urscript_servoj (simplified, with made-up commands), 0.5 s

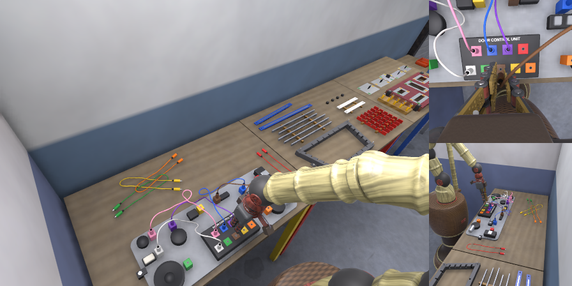R joints -22 -20 35 128 -3 27 12, 365 129 948, 18 4 -98, 23 -97 0, 12. Torso joints 176. Base. Camera 31 411 1755, 64 -31 -70, -38 -92 6
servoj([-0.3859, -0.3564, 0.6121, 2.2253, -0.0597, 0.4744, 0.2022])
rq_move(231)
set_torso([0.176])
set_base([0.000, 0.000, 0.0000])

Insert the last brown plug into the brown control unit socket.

servoj([-0.3776, -0.3032, 0.6119, 2.1862, -0.0358, 0.5129, 0.1735])
rq_move(248)
